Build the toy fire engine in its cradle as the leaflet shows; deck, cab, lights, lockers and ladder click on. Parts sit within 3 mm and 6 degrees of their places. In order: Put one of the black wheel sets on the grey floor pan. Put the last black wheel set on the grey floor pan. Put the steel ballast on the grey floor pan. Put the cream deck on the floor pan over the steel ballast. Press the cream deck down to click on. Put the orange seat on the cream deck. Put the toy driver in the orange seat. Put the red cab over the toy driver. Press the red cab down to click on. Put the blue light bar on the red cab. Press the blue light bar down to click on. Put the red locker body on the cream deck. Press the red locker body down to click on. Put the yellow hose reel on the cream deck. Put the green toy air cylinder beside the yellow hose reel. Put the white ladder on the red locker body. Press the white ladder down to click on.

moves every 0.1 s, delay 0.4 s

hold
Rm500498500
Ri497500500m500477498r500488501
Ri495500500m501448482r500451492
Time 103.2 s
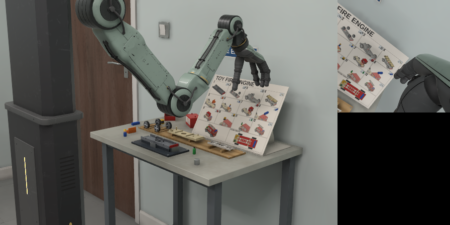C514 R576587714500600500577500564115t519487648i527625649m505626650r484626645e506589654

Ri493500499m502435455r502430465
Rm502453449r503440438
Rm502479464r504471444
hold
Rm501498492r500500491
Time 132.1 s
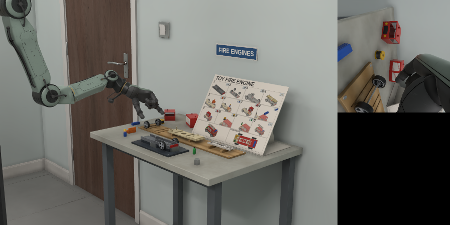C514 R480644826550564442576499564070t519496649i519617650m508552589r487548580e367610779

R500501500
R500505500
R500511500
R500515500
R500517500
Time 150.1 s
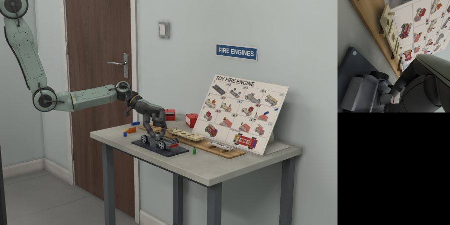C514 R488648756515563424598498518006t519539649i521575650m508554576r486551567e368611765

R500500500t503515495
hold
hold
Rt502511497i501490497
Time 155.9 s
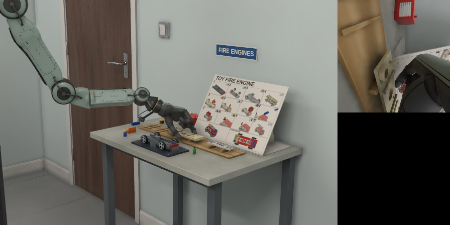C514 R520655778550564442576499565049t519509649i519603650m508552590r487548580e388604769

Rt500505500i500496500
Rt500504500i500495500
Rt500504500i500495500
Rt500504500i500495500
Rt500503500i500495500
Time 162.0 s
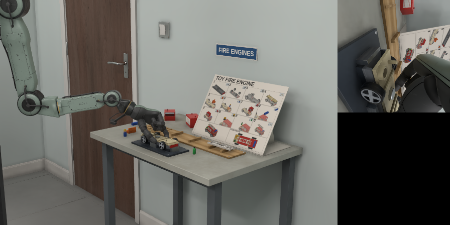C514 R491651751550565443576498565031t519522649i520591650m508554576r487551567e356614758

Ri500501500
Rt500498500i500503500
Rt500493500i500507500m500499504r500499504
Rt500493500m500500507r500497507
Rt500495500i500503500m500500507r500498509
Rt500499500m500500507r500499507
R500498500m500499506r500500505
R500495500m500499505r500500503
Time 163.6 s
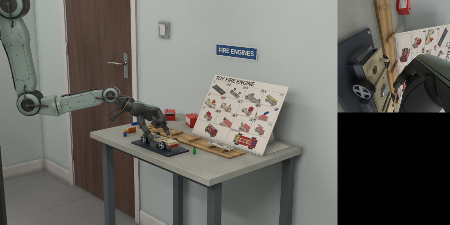C514 R490646750550565443576498565043t519513649i520599650m508552589r487549579e355614758

hold
hold
R500500500
hold
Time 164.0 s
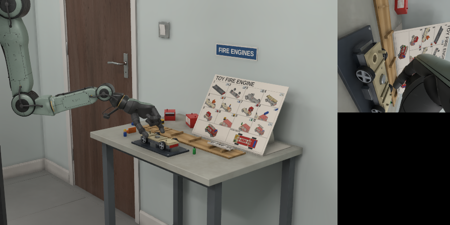C514 R484643745550565443576498565043t519513649i520599650m508552590r487549579e350614758

R500501500
R500505499
R499509499
R499509499
R500508500
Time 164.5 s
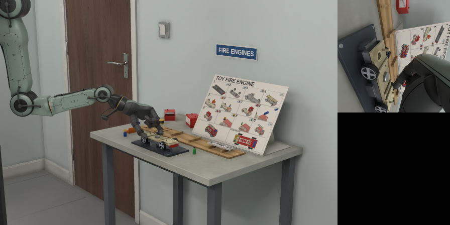C514 R484644744550565443576498565043t519513649i520599650m508552590r487549579e349614758

R499508500
R498509500
R497512500
R497515500
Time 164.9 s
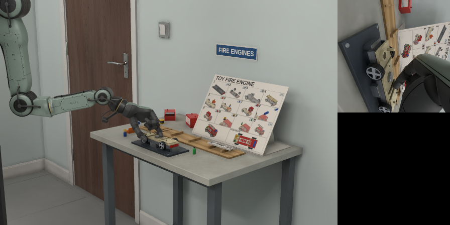C514 R483647744550565443576498565043t519513649i520599650m508552590r487549579e348614758

R497517500i502499500
R497519500
R498519500i503497500
R498518501
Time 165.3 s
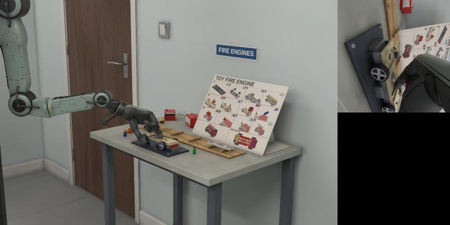C514 R483649744551564443576496565043t519513649i518600650m508552590r487549579e347614758

Ri504496501
R498516502
R499510501i504495501
R501504500
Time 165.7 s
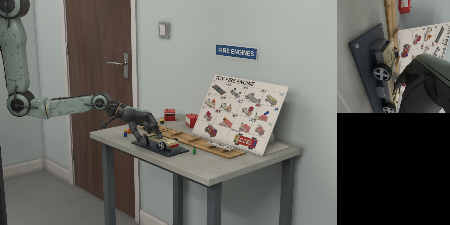C514 R483650744554563444576493564044t519513649i518601649m508552590r487549579e346614758

R502497500i505495501
R502492500i505495501
R501488500
R501486500i500499500
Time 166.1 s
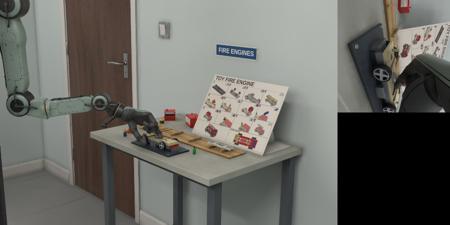C514 R483650744553563444576493564044t519513649i518600650m508552590r487549579e346614758

R501490500i498502500
Ri497503499
hold
R500500500
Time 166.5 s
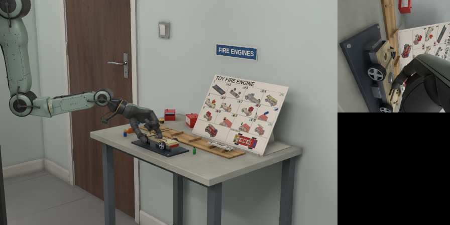C514 R483647744550565443576497565041t519513649i523595651m508552590r487549579e348614758

R499499501t500502500i499498500
R497496504500497500500t500506500i500494500
R495493508500494500500t500509500i500491500
R493493514501491500500t500511500i500490500
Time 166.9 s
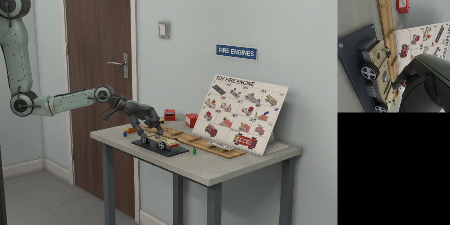C514 R484644744550565443576498565042t519513649i520598650m508552590r487549579e349614758

R491494518501487501500t500504500i500496500
R488495521501484501500t500503500i500496500
R488495524501483500500t500503500
R488497524501482501500t501509499i501490499m500500499r500500499
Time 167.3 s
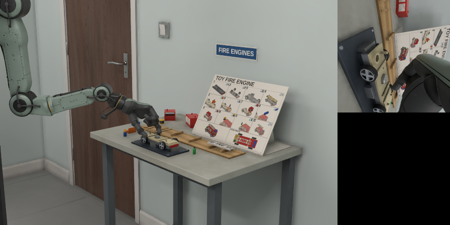C514 R483642746552565445573498568035t519518649i519593650m508552590r487549579e347614758

R488499524501482501500t501500500i500499500m500500501r500500501
R488499524501482501500t500503500i500497500m500500501r500500501
R488500524501482501500t500498501i499504501m500500501r500500501
R488500524500481501500t500499500
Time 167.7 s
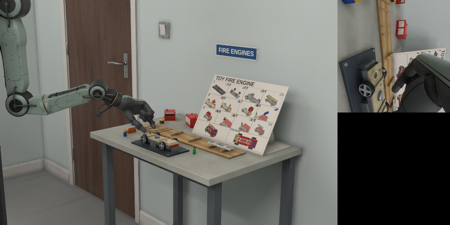C514 R478640756563566459556498583026t519524649i520587650m508552589r487549579e344614758

R488500524500481501500
R489501524501482501500
R490502524501482502500
R490502524501482502500
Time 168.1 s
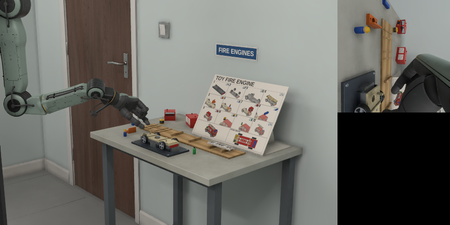C514 R473639767571567478532498595021t520528649i520584650m508552590r487549580e342614758

R489502524501482502500
R489503524500482501500
R490503524500482501500
R489504524500482502500
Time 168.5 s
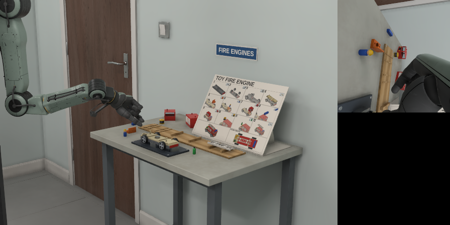C514 R468640779573568498505498600023t520527649i520586650m508552590r487549580e344614758

R490504524500482502500
R490505524500482501500
R490505524500482501500
R491507522500484501500
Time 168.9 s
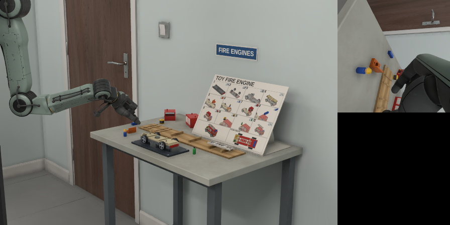C514 R463641790570569517478498598023t520527649i520586650m508552590r487549580e349614758

R493508519500486501500
R494510514500489501500
R496509509500493501500
R498506504
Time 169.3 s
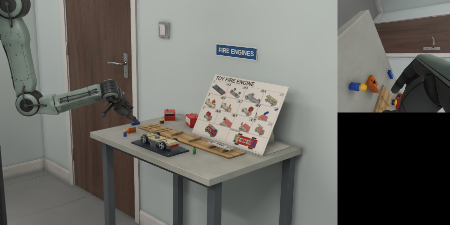C514 R458643801562570535453498588023t520527649i520586650m508552590r487549580e355614758

hold
hold
hold
R500500499
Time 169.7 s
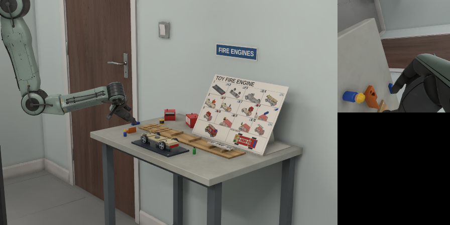C514 R455647808555571545439498579023t520527649i520586650m508552590r487549580e360613758

R498500498 B502500499
R496500497 B505500499
R494500496 B508500500
R493500494500499500500 B510500500
R491500493 B512500500
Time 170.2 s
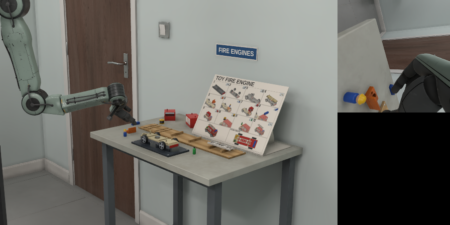C514 R455647809555571545439497579023t520527649i520586650m508552590r487549580e360613758

R490501492 B514500500
R489501491 B515500500
R489500491 B515500500
R489500491 B514500500
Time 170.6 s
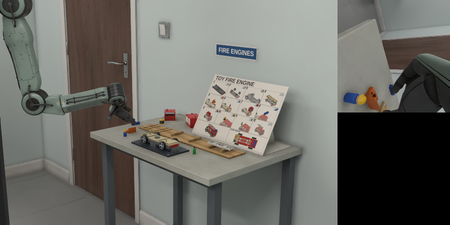C514 R455647808555571545438497579023t520527649i520586650m508552590r487549580e360613760

R489500491 B514500500
R490500491 B513500500
R491500493 B512500500
R493500494 B510500500
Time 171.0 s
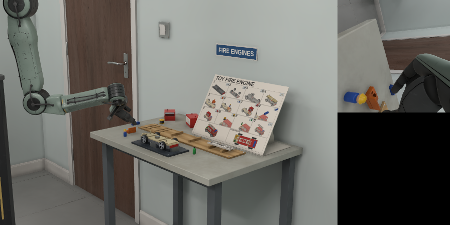C514 R455647809554571545438497579023t520527649i520586650m508552590r487549580e361614764

R495500495 B507500500
R497500497 B505500500
hold
R499499500
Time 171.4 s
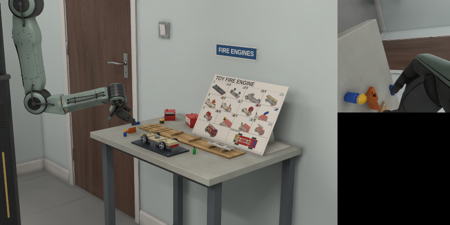C514 R455647809554571545438497579023t520527649i520586650m508552590r487549580e361614767

hold
hold
hold
hold
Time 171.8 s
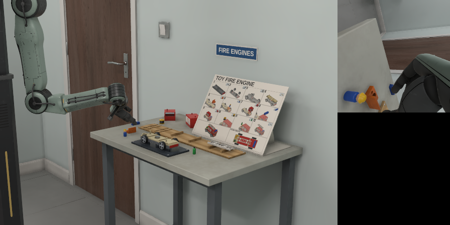C514 R455648809554571545438497579023t520527649i520586650m508552590r487549580e361614769

R500506500
R500511500
R500515500
R500517500500501500500
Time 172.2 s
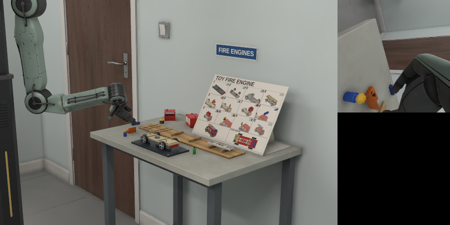C514 R455647809554571545438497579023t520527649i520586650m508552590r487549580e361614769

R499515499
R499511499
R500508500
R500505500
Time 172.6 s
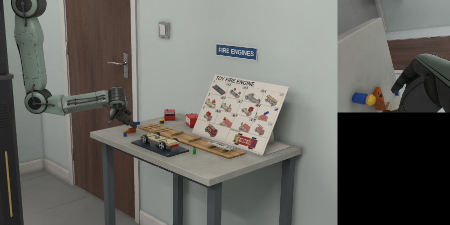C514 R455652809554571545438497579023t520527649i520586650m508552590r487549580e361614769

R500502500
hold
hold
Rt500503500i500495500
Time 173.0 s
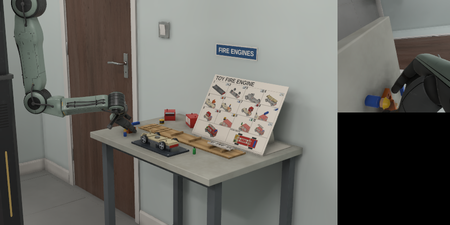C514 R455657809555571545439497579023t520527649i520586650m508552590r487549580e360614769

Rt500505500i501493500
Ri501493500
Rt500504500i501493500
Rt500504500i500494500
Ri500493500
Rt500501500i500497499
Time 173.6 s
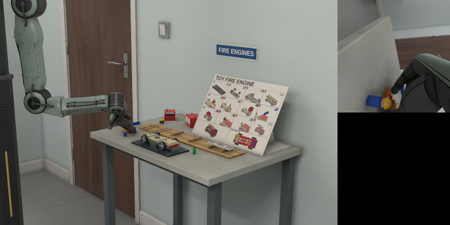C514 R455657809555571545439497579019t519529648i520582650m508552590r487549580e360614769

Rt501506499i501492498m500500498r500500498
Rt501511497i502489496m500499496r500500496
Rt502513496i502488496
R500499500t501515496i502487496m500500496r500500496
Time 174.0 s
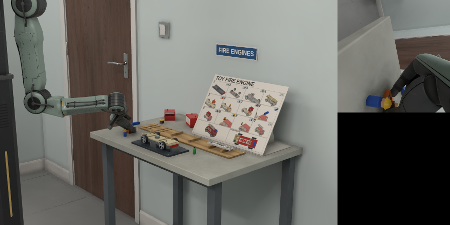C514 R455657809555571545439497579013t519532649i521576651m508552590r487549580e360614769

R500498500m500500496r500500497
R500495500t501514497m500500496r500500497
R500491500m500500496r500500497
R500487500
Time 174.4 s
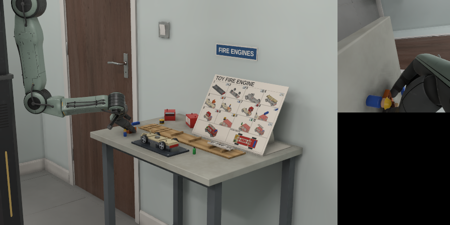C514 R455657809555571545439497579011t519532648i521574650m508552587r487549577e360614769

R500484500t502513497i502486496m500500496r500501497
R500486500
R500493500m500500497r500501497
hold
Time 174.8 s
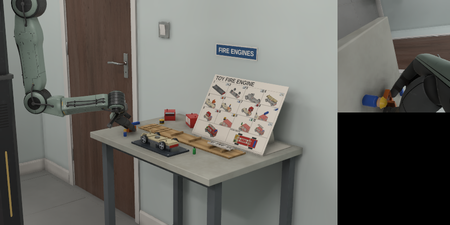C514 R455655808555571545439497579011t519533648i521575650m508552582r487549573e360614769

Rm500501498r500501498
hold
R501496499500502500500
R502490497500504500500m500501499r500501499
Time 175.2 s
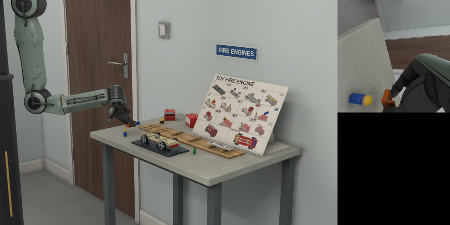C514 R455650808555571545439497579011t519533648i521574650m508552578r487550570e360614769

R503487495500508500500
R505487492500512500500
R507489490500515500500
R508491489500518500500
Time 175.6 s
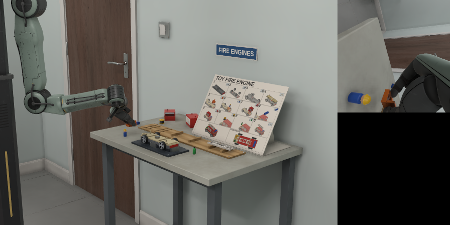C514 R455649808555571544440497580012t519533648i521574650m508553576r487551568e360614769

R508492488500519499500
R508493487500519499500
R509493488501519500500
R509494488501520500500
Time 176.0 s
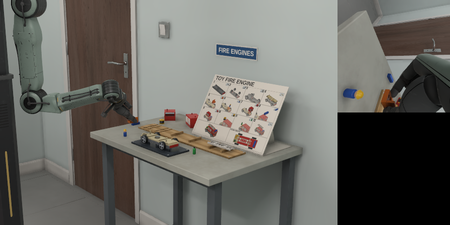C514 R458644804562571532457497590012t519533648i521574650m508554576r487551567e356614770

R509495488500520499500
R509496488500519499500
R509496488500519499500
R510496488500519499500
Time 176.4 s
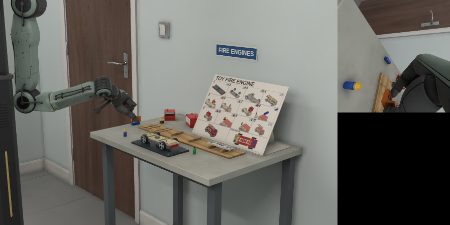C514 R463640798569571513485496599012t519533648i521574650m508554576r487551567e349614770

R510497488500519500500
R510497488500519500500
R510498488499519499500
R510498488499519499500
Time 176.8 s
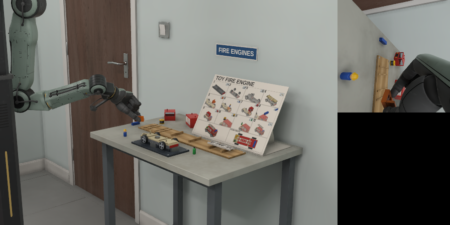C514 R467639791570571493514496599012t519533648i521574650m508554576r487551567e342613771

R511498488500519500500
R511498488500519500500
R511498488500519499500
R511498488499519499500
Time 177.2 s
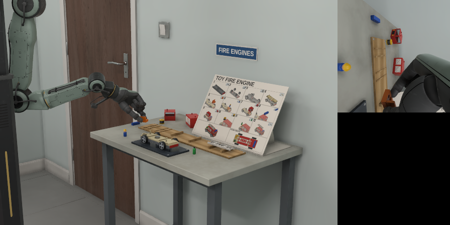C514 R471638785565571473542496591012t519533648i521574650m508554576r487551567e340613769

R511499488499519500500
R512499487500520500500
R512499487500520500500
R512499487500519500500
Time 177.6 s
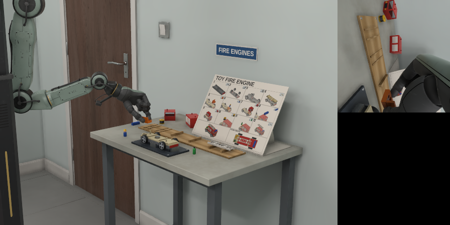C514 R476637778555571456566495575012t519533648i521574650m508554576r487551567e343613767

R512499487500519500500
R512499487499519499500
R512500487499519500500
R511500487500519500500
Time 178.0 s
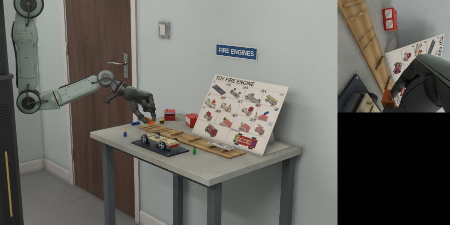C514 R480636772540571441585495552012t519533648i521574650m508554576r487551567e351614768

R512500486500519500500
R512501486500519500500
R512500486499519500500
R512500486499519500500
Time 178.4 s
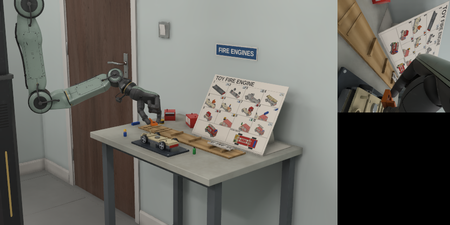C514 R485636766521571432597495525012t519533648i521574650m508554576r487551567e362614770

R513501486500519500500
R513501485500519500500
R512501485500519500500
R512502485500519500500
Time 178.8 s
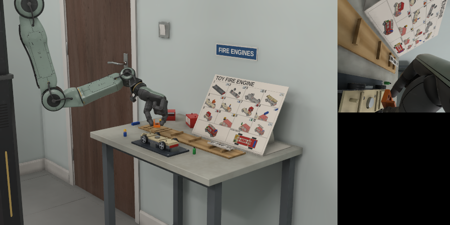C514 R489636759501570429600495496012t519533648i521574650m508554576r487551567e375613774

R512502485499519500500
R512502485499519500500
R512503485500519499500
R513504484500519499500
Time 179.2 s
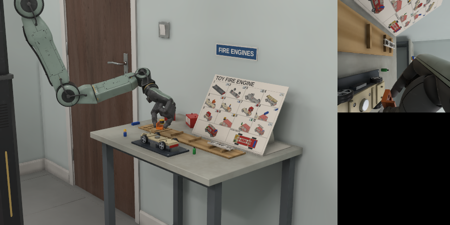C514 R494637753481571432594495468012t519533648i521574650m508554576r487551567e390609778

R512505485500517500500
R510506487500515500500t503513497i502487496
R508508489500512500500
R505509493500509500500
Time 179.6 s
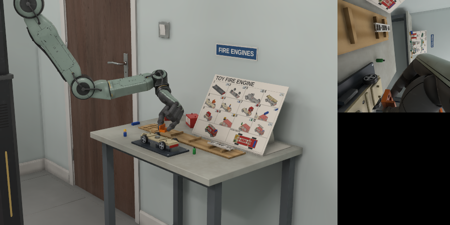C514 R498638746462570440581494441012t519533648i521574650m508554576r487551567e407601780

R503507496500505499500
hold
R500500500501500500500
hold
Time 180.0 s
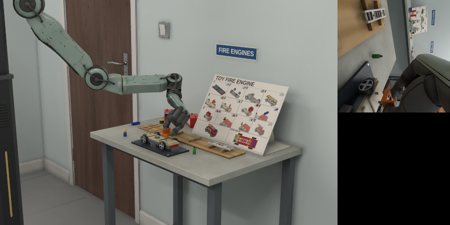C514 R502641741449570449566494425012t520533648i521575650m508554576r487551567e422591779

hold
R500502500
R499504500501499500500
R499504500
